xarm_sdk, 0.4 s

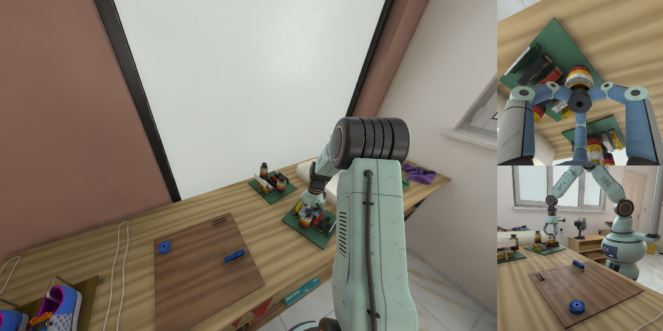R 389 -306 131, -1 1 -100, 75 66 0, 26, tips 0 -21 131, 18 10 131, -17 11 131. Base. Camera 49 172 780, 73 -36 -58, -44 -90 0
arm.set_servo_cartesian([388.6, -306.4, 130.5, 180.0, -0.6, 131.2])
arm.set_gripper_position(153)
arm.move_thumb(0.0, -21.2, 131.1)
arm.move_index(17.7, 10.4, 131.3)
arm.move_middle(-17.4, 11.3, 131.4)
base.move(0.0, 0.0, 0.0)

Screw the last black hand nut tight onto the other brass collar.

arm.set_servo_cartesian([388.0, -307.3, 131.4, 180.4, -0.3, 79.9])
arm.set_gripper_position(66)
arm.move_thumb(0.0, -6.0, 121.3)
arm.move_index(-3.7, -2.1, 113.6)
arm.move_middle(4.4, -2.8, 113.2)
base.move(0.1, 0.0, 0.0)
